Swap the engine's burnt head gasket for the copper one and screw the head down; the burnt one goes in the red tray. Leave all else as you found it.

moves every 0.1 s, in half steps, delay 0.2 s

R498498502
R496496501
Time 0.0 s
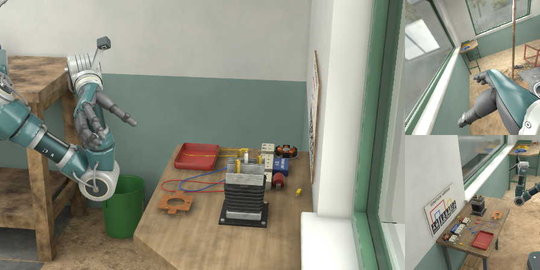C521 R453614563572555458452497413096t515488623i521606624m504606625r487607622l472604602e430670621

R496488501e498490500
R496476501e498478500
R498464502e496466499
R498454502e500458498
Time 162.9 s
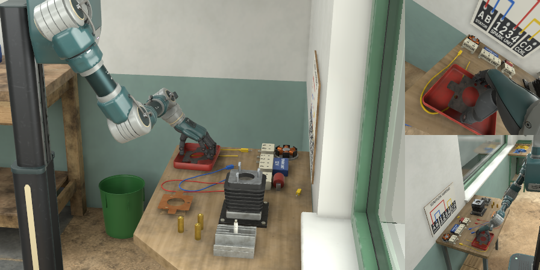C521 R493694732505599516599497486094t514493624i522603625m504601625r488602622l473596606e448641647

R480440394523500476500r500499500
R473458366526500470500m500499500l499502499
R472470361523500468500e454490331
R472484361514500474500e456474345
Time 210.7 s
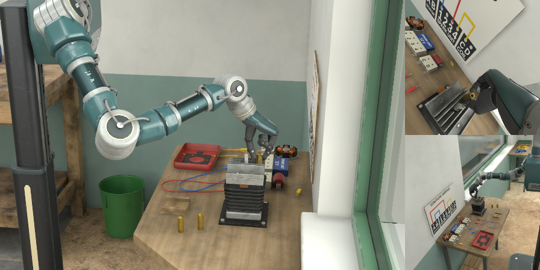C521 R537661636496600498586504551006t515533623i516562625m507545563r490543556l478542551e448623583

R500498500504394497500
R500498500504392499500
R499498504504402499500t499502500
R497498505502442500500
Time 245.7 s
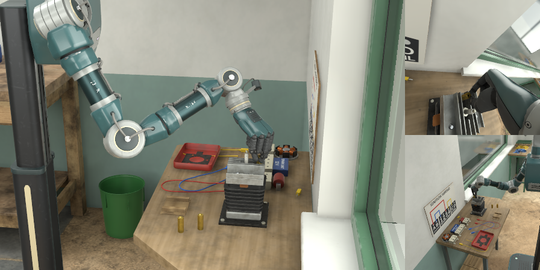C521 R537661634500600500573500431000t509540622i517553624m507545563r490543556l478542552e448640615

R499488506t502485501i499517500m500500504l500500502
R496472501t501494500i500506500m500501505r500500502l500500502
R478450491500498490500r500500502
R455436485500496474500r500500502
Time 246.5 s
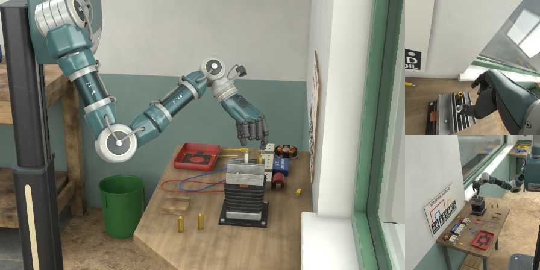C521 R527650632522598500574483435030t516515625i515578626m507543574r490540565l478540559e429644604

R393566460487488482500
R403576462488488504500e390448430
R415582461494490527500e435446435
R421588462499490547500e468450440
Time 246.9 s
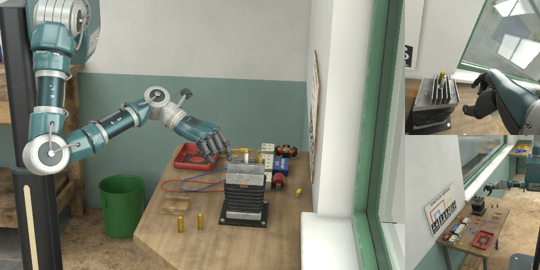C521 R504661622544590495573462443030t516515625i515578626m507543574r490540566l479539560e396638587

R432590466502490554500e495460452
R445592472506492554500e508470462
R465578481506494540500
R483554493503496522500
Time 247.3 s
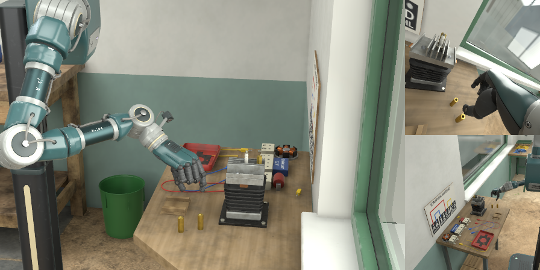C521 R488680614515599497585486449030t516515625i515578626m507543574r490540566l479539560e393629578

R492530501502498510500
hold
hold
hold
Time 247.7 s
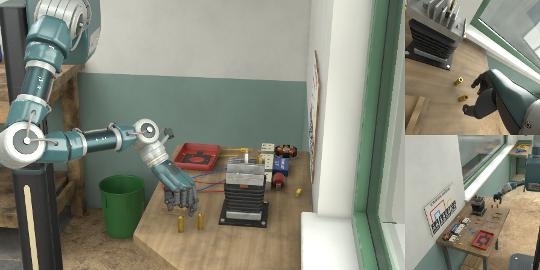C521 R484690612499600500587501451030t516515625i515578626m507543574r490540566l479539560e394629577

hold
hold
R500498500
hold
R500500500
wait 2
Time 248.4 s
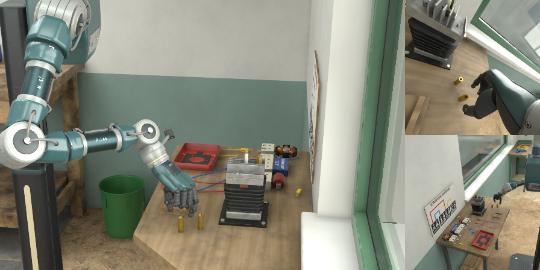C521 R484690612499600500587501451030t516515625i515578626m507543574r490540566l479539560e394629577

R496512503500490500500t500502500i500499500
R495526505500482500500t500507500i500493500
R494530503500484500500t500512500i500488500
R498524502t499512500i500487500
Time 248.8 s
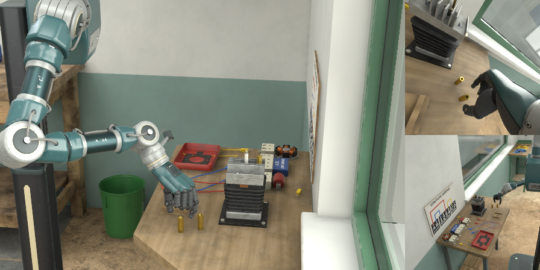C521 R484692612499600500590501457027t516518625i515576626m507543574r490540566l479539560e394628576

R500514502t499512500i500487500
R500506502t499510500i500494500
Rt500504500i500494500
Rt501501499i501496499
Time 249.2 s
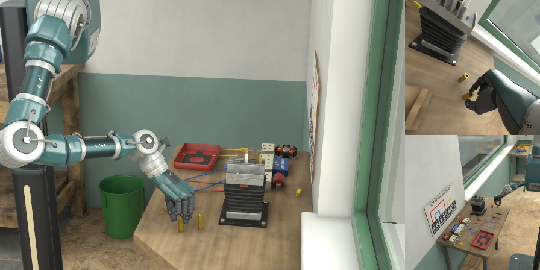C521 R484696612499600500591501459005t515533625i515561626m507543574r490540566l479539560e394628576

R498500502t501507497i502490497m500500498r500500499l500500499
Rt501514495i502486495m500500497r500500497l500500497
Rt501518494i502484494m500500497l501500497
R498496502i503484494m500500497r500500497
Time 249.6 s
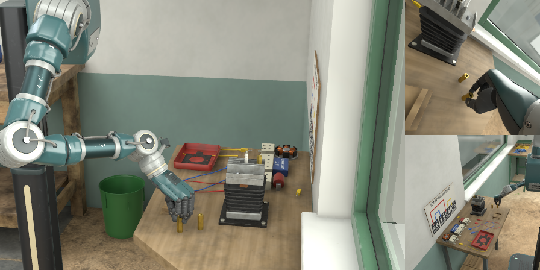C521 R483696612500600500591501459002t515534624i516558625m507544573r490540565l479539559e394628576

R498484502500498498500m500500497r500500497l501500497
R501466504500490498500m500500497r500500497
R510434511500466500500t503516494m500500497r500500497l500500498
R521410519500438500500m500500497r500500497l500500498e548410416
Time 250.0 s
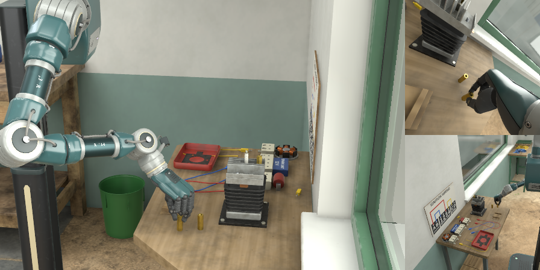C521 R483693612500600500592500462002t514534624i517558626m507544569r490540561l480539555e394627575

R531400530500414500500
R538406537500402500500m500500497r500501498l500501498
R540420538500404502500
R538434537500410500500
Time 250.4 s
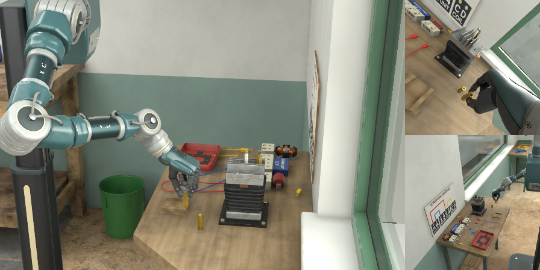C521 R490673618500600500597500523001t515535624i517558626m507544565r491540558l479540553e406607558

R536442535500414500500t503516495i502483493m500501498r499501499l500501499
R538448535502416500500
R542450536502414500500
R547450541502408500500i502484494r500502499l500501499e584536534
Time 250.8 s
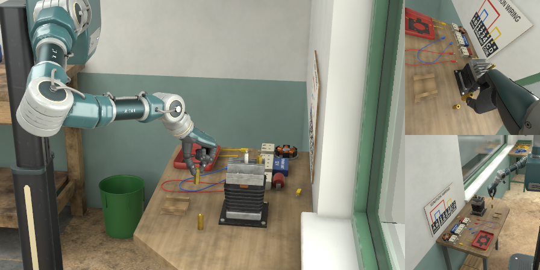C521 R497663623500600499572501569002t515534624i517558625m507545563r490541557l479541552e420598555

R552446549502398500500
R557448556502394500500
R562452559500394500500
R571470566500394500500
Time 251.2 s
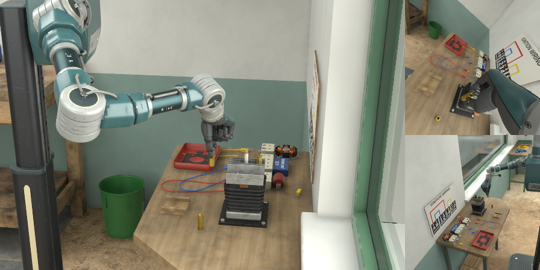C521 R508652632500600500511500599002t515535624i517558626m507545563r490543556l478542551e441606564

R573488568500398500500
R557522556500416500500
R535548533498438500500
R512550512498466498500
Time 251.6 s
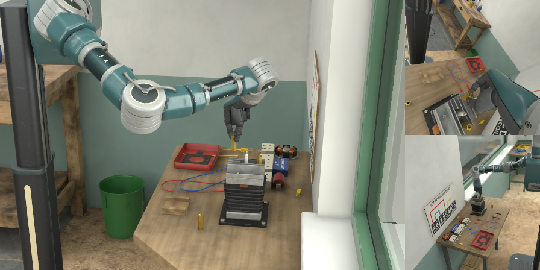C521 R523650645500600501445499584002t515535624i517558626m507545563r490543556l478542551e469607588

R501534504500486498500
R496518501
hold
hold
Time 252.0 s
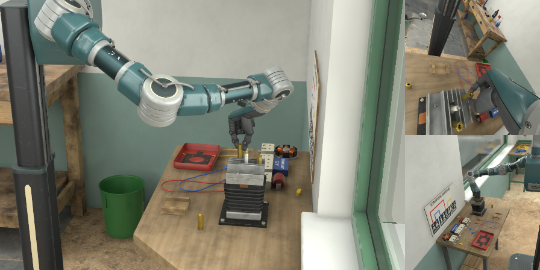C521 R525658646500600500432500574002t515535624i517558626m507545563r490543556l478542551e473608595

hold
R497500505
R495504505
R495506505
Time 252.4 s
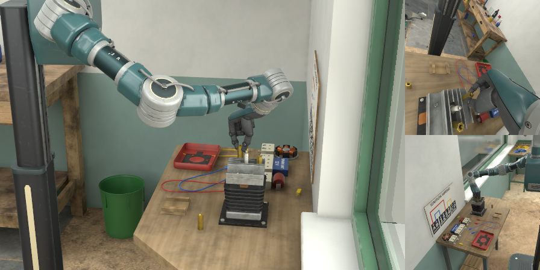C521 R525658647500600500433500574002t515535624i517558626m507545563r490543556l478542551e473608595

R497504505
R498504502
R498506500
R498504500
